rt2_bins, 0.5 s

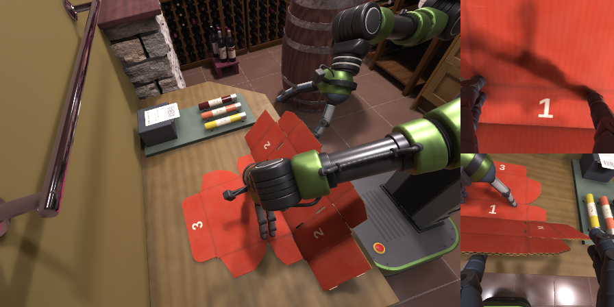R 506 -121 974, 67 -8 -74, 12 -97 21, 126, tips 0 -74 146, 12 74 147, -12 74 147. L 673 16 837, 6 1 -100, 0 -100 -1, 126, tips 0 75 145, 12 -74 147, -12 -75 147. Base. Camera 750 266 1410, -8 -61 -78, -95 28 -12

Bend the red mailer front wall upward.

0 95 124 100 99 134 160 0 128 128 128 128 128 128 128 128 128 128 128 128 128 128 128 17 128 128 128 128 128 128 128 129 128 128 128 128
